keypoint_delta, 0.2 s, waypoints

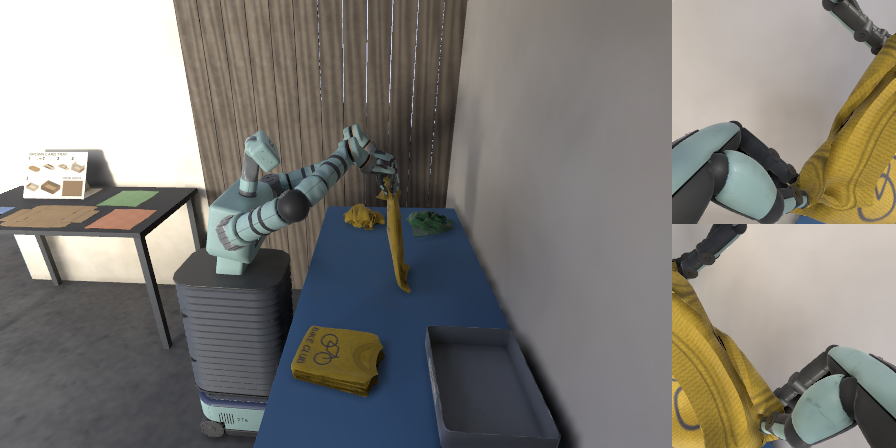R 176 451 1224, 25 97 -2, 97 -24 10, 2, tips 13 27 105, 18 41 105, 2 42 106. L 191 449 1379, 25 97 -2, -93 24 28, 1, tips 14 -28 104, 18 -41 105, 3 -41 105. Base. Camera 848, -1 42 91, 100 2 0

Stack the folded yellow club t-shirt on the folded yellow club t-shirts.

R497476503513496497504497496t505537480i496474484m503485491 L498475502513498498505499501t504463480i496526484m501512492 B500500500
